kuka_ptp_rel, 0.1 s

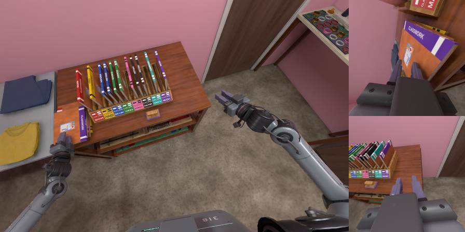R joints -16 55 3 131 -25 -28 61, 496 -274 256, 84 33 -43, 37 -93 0, 28. L joints -34 62 -9 100 29 -19 -26, 446 571 93, 88 30 -37, -35 -12 -93, 28. Torso joints 463. Base. Camera 215 -8 790, 36 -5 -93, -14 -99 0

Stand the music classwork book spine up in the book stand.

R: PTP_REL {A1 -0.34, A2 0.11, A3 0.28, A4 0.06, A5 0.01, A6 0.12, A7 0.03}
L: PTP_REL {A1 -1.58, A2 -1.52, A3 -0.82, A4 1.83, A5 3.75, A6 0.70, A7 -2.85}
